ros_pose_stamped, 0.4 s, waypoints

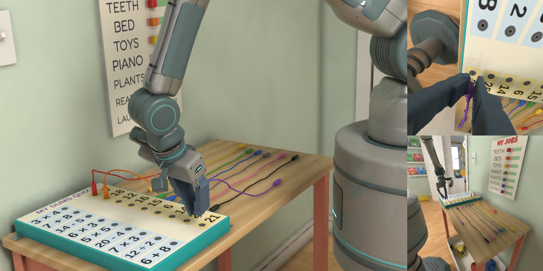R 452 84 79, -17 -36 -92, 87 -48 3, 10. Base. Camera 187 1064 535, 23 -93 -29, -97 -22 -5
pose: {position: {x: 0.4518, y: 0.0836, z: 0.0794}, orientation: {x: 0.846, y: 0.494, z: -0.166, w: 0.117}}
gripper: {position: 0.0102}
base: {forward: 0.0000, left: 0.0000, turn_left: 0.000}

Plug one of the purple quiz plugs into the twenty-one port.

pose: {position: {x: 0.4510, y: 0.0831, z: 0.0676}, orientation: {x: 0.846, y: 0.493, z: -0.166, w: 0.115}}
gripper: {position: 0.0000}
base: {forward: 0.0002, left: -0.0001, turn_left: 0.000}
